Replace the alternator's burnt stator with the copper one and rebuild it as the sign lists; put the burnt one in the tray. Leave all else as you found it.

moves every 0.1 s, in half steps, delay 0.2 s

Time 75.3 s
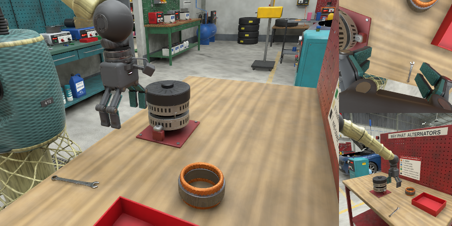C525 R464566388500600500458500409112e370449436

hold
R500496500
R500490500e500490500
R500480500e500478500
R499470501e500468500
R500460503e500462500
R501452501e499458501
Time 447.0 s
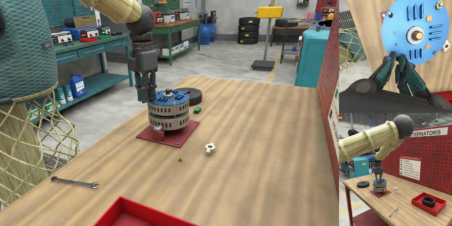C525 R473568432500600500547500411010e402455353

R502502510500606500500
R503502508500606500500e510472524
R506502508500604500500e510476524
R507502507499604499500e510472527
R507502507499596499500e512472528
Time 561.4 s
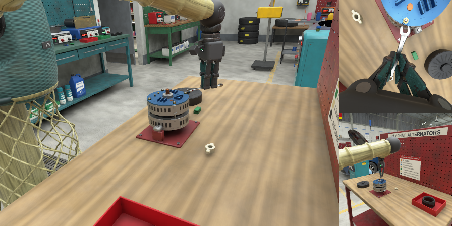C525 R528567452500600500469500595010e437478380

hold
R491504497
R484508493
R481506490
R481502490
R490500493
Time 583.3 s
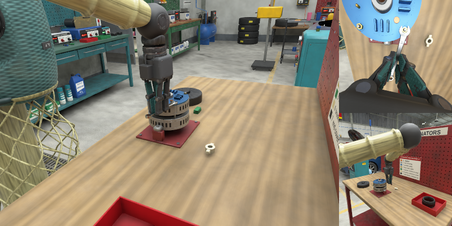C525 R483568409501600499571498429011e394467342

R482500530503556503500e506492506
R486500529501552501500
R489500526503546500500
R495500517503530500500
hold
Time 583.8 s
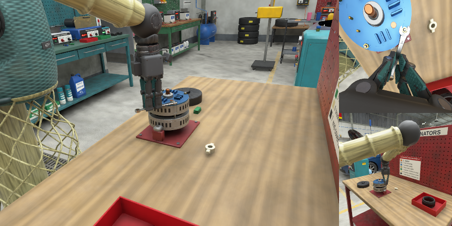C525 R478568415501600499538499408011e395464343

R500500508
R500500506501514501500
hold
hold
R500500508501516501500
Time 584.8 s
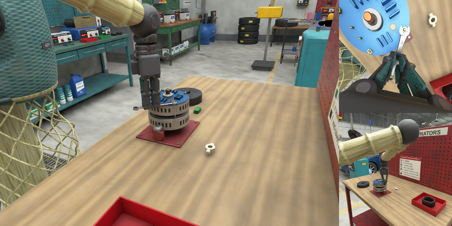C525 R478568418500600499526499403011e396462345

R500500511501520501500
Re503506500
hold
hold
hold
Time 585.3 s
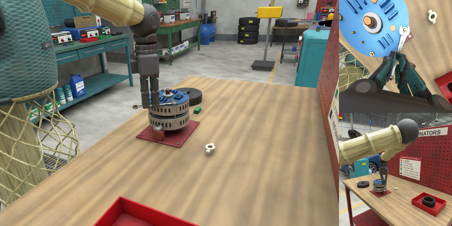C525 R477568419500600499520499402011e396463345

R503500500500500500500
R504500493501490501500
R494500486
R484500482500496500500
R484498479499490499500
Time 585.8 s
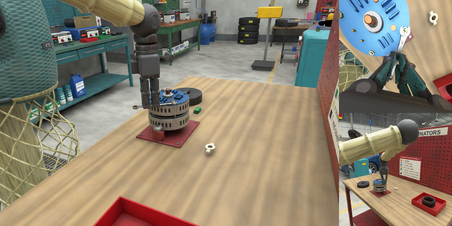C525 R477568418499600500525501403010e395464344

R494494475499478499500
R509494467500456500500e483516483
R523494459500438500500e488520486
R536496454499426501500e497518492
R544498457500422500500e507516498
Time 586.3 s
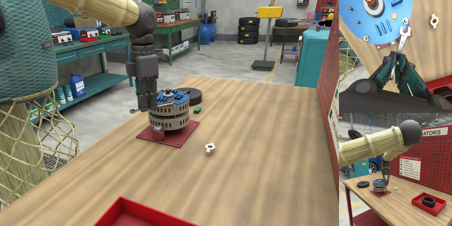C525 R477567409500600500554500416010e390466339

R550496468499422499500e517514505
R550496476499428499500e521510510
R539498485499446499500e520504511
R527498492500464500500e517506508
R513498498500480500500
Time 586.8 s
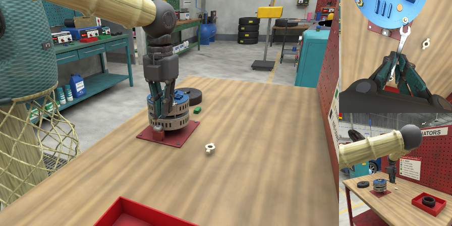C525 R489566401500600500593500463010e392469340

hold
hold
hold
hold
R501500501
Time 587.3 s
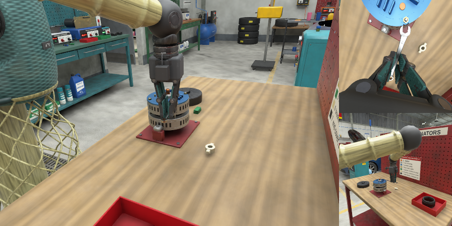C525 R491566400500600500597500475010e394470341

hold
hold
R499498501
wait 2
R503504506500496500500
R504508510500494500500
R504506507
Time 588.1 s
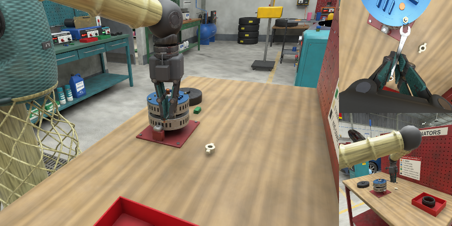C525 R492567400500600500597500475010e395470341

R501502504
R497500509
R497500517
R499498518
R500498517
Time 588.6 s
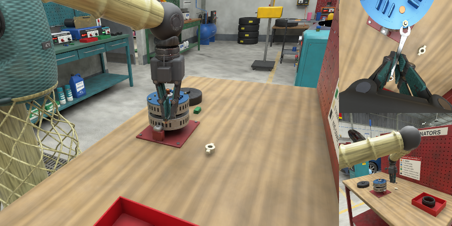C525 R492568402500600500597500477010e396470342

R499500510
R497502503
hold
hold
R499498501500498500500
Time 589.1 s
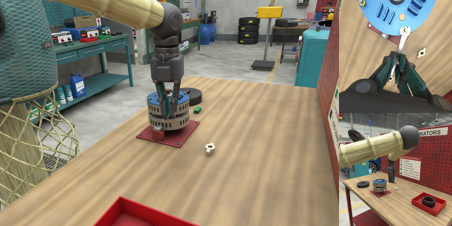C525 R492568405500600500597500477010e397469343

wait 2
R497498503500500500500
R494498503500506500500
R490498504500512500500
R490498504500514500500
R490498504500512500500
R490498504501512501500
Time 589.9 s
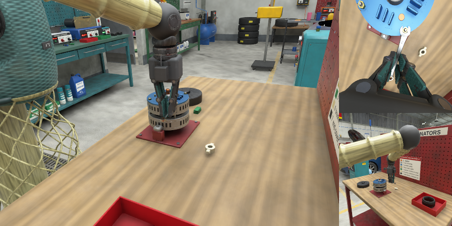C525 R491568405501600500595499470010e396469343

R487498504500516503500e497504497
R485498507500520503500
R485498507501522501500
R485498507501522501500
R485498507500522503500
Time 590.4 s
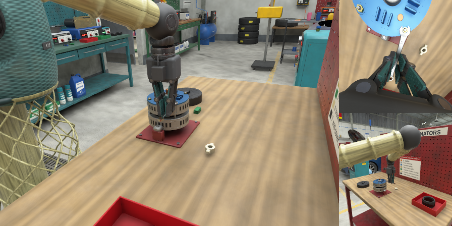C525 R489568405501600499593499463011e396469342

R483498509500522503500
R483498509501522504500
R485498507501522504500
R485498507501522501500
R485498510501522501500
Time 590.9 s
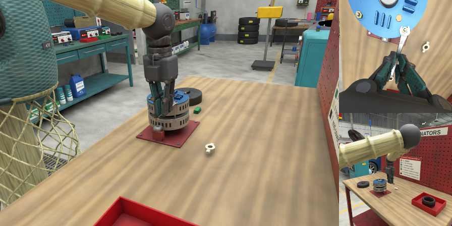C525 R488568406501600499589499454011e395468342

R485498510503522503500
R485498510503522503500
R485498510503522503500
R485498510503522503500e497504497
R485498510503522503500e497504497
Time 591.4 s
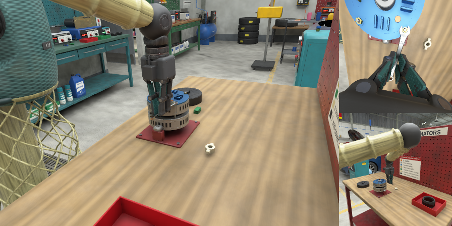C525 R486568407501600499583498444011e394467342

R486498512501522501500e499502499
R486498512501522501500
R486498512501524504500
R486498512501524504500
R486498512503524503500
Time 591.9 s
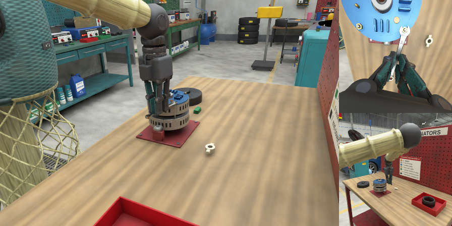C525 R484568408502600499577498436011e394467342

R488498513501524501500
R488498513501524501500
R488498513503524503500
R488498513503524503500
R488498513501524501500
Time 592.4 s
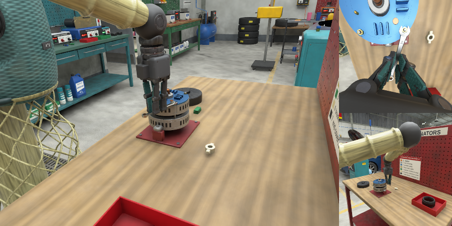C525 R482568410501600499568499427011e394466342

R489498514501524501500
R488498516503526503500
R499496504500498500500
hold
hold
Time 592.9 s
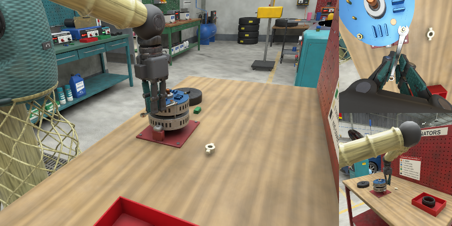C525 R482568410502600499566498425011e393465342

hold
hold
hold
R501498501503500503500
R503496497504496504500
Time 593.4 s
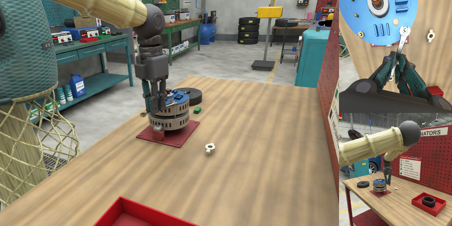C525 R482568410502600498566497425010e394465342

R494496486503496503500
R487494476
R487484479e474506483
R493472487500494500500
R494478494499474501500
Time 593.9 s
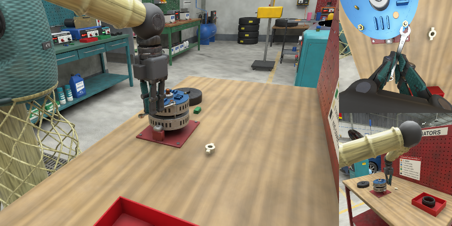C525 R480566406500600501568500427010e390466340

R492486500499450501500
R496494504499430501500e499510496
R503498508500416500500
R503502520500418500500
R501504528500426500500e514506505
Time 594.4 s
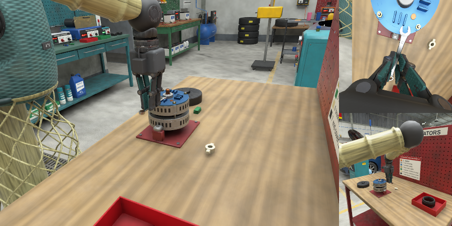C525 R479563406500600500592500461010e388467338

R499510524500452500500
R499516513500478500500
R499514504500492500500
hold
hold
